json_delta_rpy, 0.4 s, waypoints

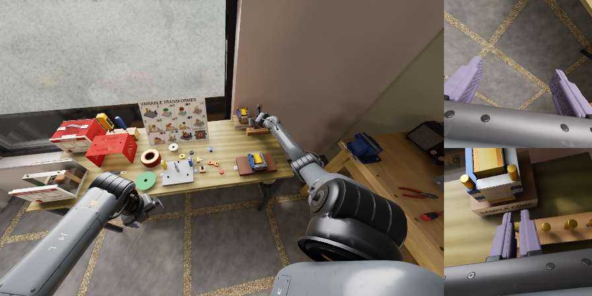R 436 -839 961, 45 -54 -71, -77 -64 0, 11. L 533 -39 1031, 1 -1 -100, -33 -94 1, 94. Base. Head -58 52. Camera 200 -64 1671, 33 -52 -79, -85 -53 0

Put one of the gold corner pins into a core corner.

{"right": {"position": {"x": -21.4, "y": 48.2, "z": 37.9}, "grip": 0.00}, "left": {"position": {"x": 0.1, "y": 0.1, "z": -0.2}}, "base": {"forward": 0.0, "left": -0.1, "turn_left": 0.0}}
